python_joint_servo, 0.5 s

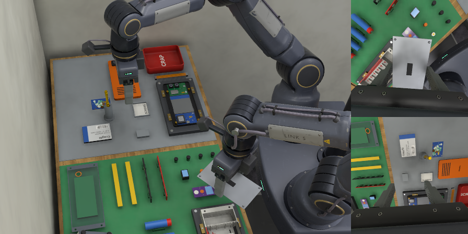R joints -7 45 32 57 -38 95 25, 555 -80 164, -1 0 -100, 16 -99 0, 66. L joints -28 -2 -6 119 -20 72 -14, 311 178 121, 0 0 -100, -68 -73 0, 75. Torso joints 398. Base. Camera 512 827 1069, -7 -67 -74, -100 5 4
right.servo_j([-0.129, 0.781, 0.555, 0.993, -0.668, 1.656, 0.437])
right.gripper.move(0.066)
left.servo_j([-0.482, -0.034, -0.112, 2.071, -0.344, 1.251, -0.243])
left.gripper.move(0.075)
torso.move(0.398)
base.move(0.000, 0.000, 0.000)

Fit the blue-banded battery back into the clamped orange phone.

right.servo_j([-0.180, 1.092, 0.476, 0.618, -0.739, 1.641, 0.286])
left.servo_j([-0.482, -0.035, -0.111, 2.072, -0.343, 1.252, -0.243])
left.gripper.move(0.065)
